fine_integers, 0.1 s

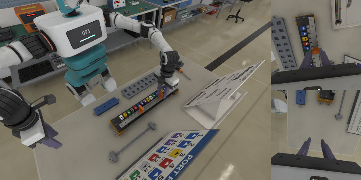R 421 -422 182, 0 0 -100, 97 -22 0, 46. L 606 109 101, 0 0 -100, 98 -22 0, 33. Base. Camera 778 -339 679, -42 49 -76, 77 63 -1
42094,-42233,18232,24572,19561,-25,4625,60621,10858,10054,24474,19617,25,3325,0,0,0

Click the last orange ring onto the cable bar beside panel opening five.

42093,-42233,18233,24572,19560,-23,4625,60616,10861,10054,24491,19621,17,4625,4,-1,0
